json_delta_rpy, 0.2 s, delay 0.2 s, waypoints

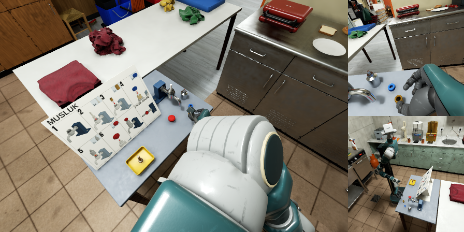R 236 -478 81, 67 -30 -68, -40 -92 1, 14, tips 16 26 124, 15 67 126, 6 43 74, -10 40 66, -22 39 59. Base. Head -57 57. Camera 87 -62 728, 29 -45 -84, -84 -54 0

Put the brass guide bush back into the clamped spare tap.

{"arm": {"position": {"x": -32.6, "y": 10.3, "z": -25.7}, "rotation": {"roll": -0.4, "pitch": -2.7, "yaw": -5.7}, "thumb": {"thumb_x": 0.1, "thumb_y": 0.0, "thumb_z": 0.0}, "index": {"index_x": -0.1, "index_y": -0.3, "index_z": -0.1}, "middle": {"middle_x": -0.1, "middle_y": 0.0, "middle_z": 0.1}, "little": {"little_x": -0.2, "little_y": 0.2, "little_z": -0.5}}, "head": {"pan": 0.0, "tilt": -0.1}}
